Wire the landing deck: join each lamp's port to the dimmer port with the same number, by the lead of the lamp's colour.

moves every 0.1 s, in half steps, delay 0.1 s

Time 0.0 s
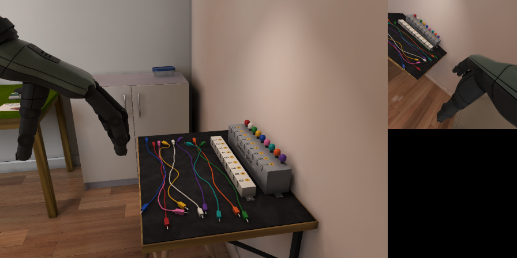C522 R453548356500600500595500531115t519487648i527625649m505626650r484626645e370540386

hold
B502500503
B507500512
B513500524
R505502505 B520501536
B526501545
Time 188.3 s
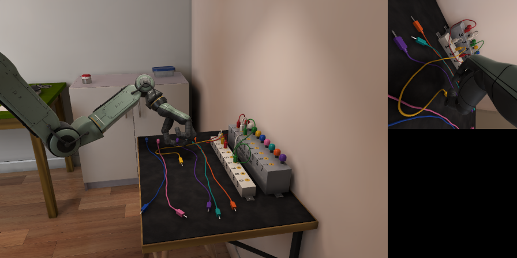C522 R487618503505587451599500510009t522536629i524576630m508552589r486548580e393596471

R504504499471506494500
R505504497469506494500
R504504499472506495500
R502502501482504497500
R500500500
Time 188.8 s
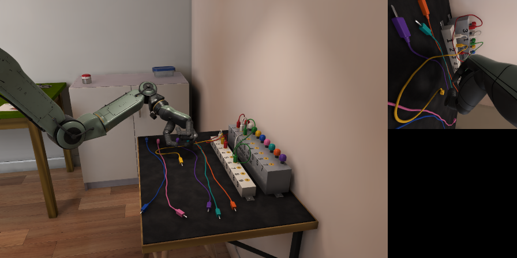C522 R488619501506569428600496505009t522536629i524576630m508552589r486548580e395593478

hold
hold
R499514481502496501500
R499528465500494500500
R500532461500494500500
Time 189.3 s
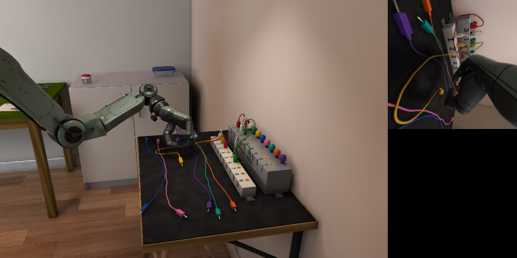C522 R488621498507567426600496506009t522536629i524576630m508552589r486548580e393595475

R500528469500496500500
R501526482500496500500
R500520494
R499520496500500500500
R501518498
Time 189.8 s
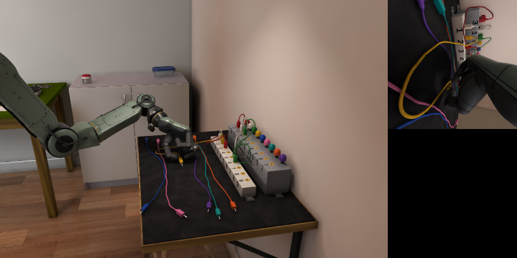C522 R488627493510567426599496510009t522536629i524576630m508552589r486548580e390597471

R501510498
hold
hold
R501498498512500501500
R499496498524500502500
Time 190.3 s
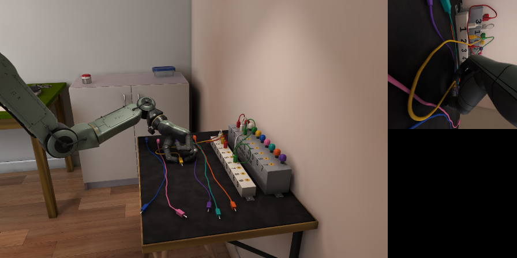C522 R488630492509567426600496509009t522536628i524576630m508552589r486548580e390597471

R499496496529498501500
R499496496531498502500
R499496496530500504500
R499498498526500503500
R499500498516500502500
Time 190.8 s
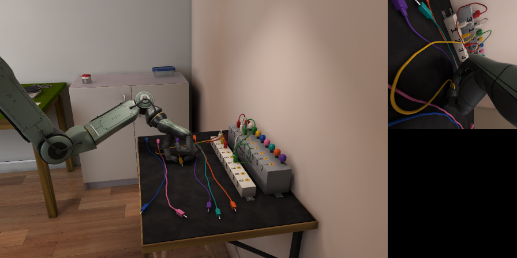C522 R488629492508586449600496509009t522536628i524576630m508552589r486548580e387600464

hold
hold
Rt500501500i500499500
Rt500504500i500495500
hold
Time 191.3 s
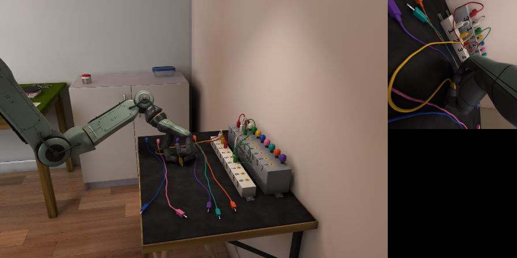C522 R488630492507588453600497509008t522537628i524576630m508552589r486548580e387601463

Ri500495500
Rt500502500i501495500
Ri501495500
Rt500503500i500498500
Rt501506497i501494496m500500499r500501499
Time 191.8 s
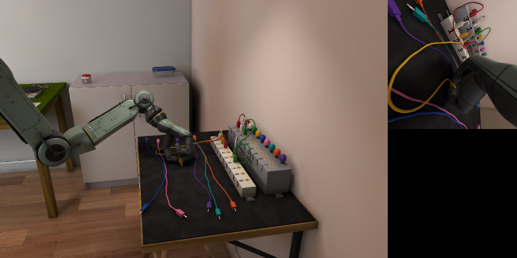C522 R488630492507588453600497509001t522541629i525569631m508552589r486548580e387601463

Rt502513493i503487492m500500496r500500496
Rt502519489i504481487
Rt502517490m500500496r500500496
Rt502519490i502480487m500500496r500500497
Rm500500496r500500497
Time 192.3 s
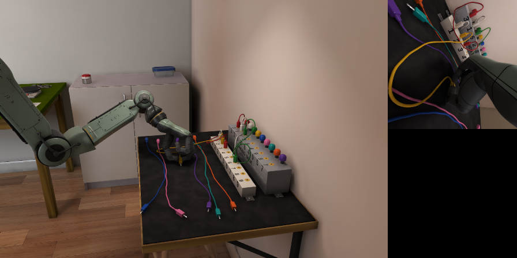C522 R488630492507588453600497509000t523543627i525568630m508552584r486548575e387601463

Rm500500496r500501497
Rm500500496r500501497
R500494500501500498500
R501474498503502497500m500501497r500501497
R504454499507506496500
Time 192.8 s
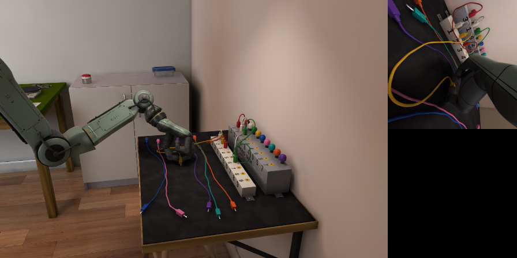C522 R488628492508588453600496509000t522543628i525568631m508552578r486549571e387601463

R513448499516512494500
R523450500521516491500m500501499r500502498
R529452501525518490500
R531454500528520489500
R533452501526522486500
